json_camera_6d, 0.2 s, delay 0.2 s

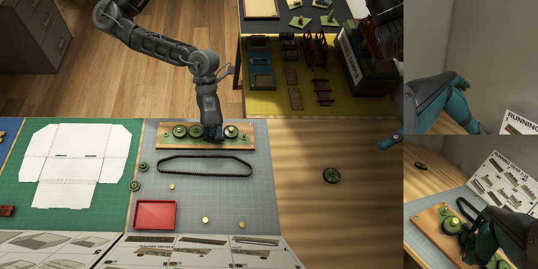R 40 -11 840, 3 55 83, 14 82 -55, 14, tips 17 27 106, 18 67 108, 7 44 72, -10 41 65. L 343 48 402, -50 83 25, -65 -56 52, 96, tips 15 12 123, 21 -106 124, 4 -106 125, -13 -107 122. Base. Camera 748, -2 -52 -86
{"right": {"position": [0.040, -0.011, 0.840], "rotation": [0.990, -0.130, 0.052, 0.137, 0.823, -0.552], "gripper": 0.014, "thumb": [0.017, 0.027, 0.106], "index": [0.018, 0.067, 0.108], "middle": [0.007, 0.044, 0.072], "ring": [-0.010, 0.041, 0.065]}, "left": {"position": [0.343, 0.048, 0.402], "rotation": [-0.573, -0.101, -0.813, -0.645, -0.555, 0.525], "gripper": 0.096, "thumb": [0.015, 0.012, 0.123], "index": [0.021, -0.106, 0.124], "middle": [0.004, -0.106, 0.125], "ring": [-0.013, -0.107, 0.122]}, "base": [0.000, 0.000, 0.000]}

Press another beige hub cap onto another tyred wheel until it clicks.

{"right": {"position": [0.040, -0.017, 0.830], "rotation": [0.990, -0.130, 0.052, 0.137, 0.822, -0.552], "gripper": 0.014, "thumb": [0.018, 0.027, 0.107], "index": [0.018, 0.067, 0.108], "middle": [0.007, 0.043, 0.074], "ring": [-0.010, 0.040, 0.066]}, "left": {"position": [0.343, 0.048, 0.402], "rotation": [-0.573, -0.101, -0.813, -0.646, -0.555, 0.525], "gripper": 0.096, "thumb": [0.015, 0.012, 0.123], "index": [0.021, -0.106, 0.124], "middle": [0.004, -0.106, 0.125], "ring": [-0.013, -0.107, 0.122]}, "base": [0.000, 0.000, 0.000]}
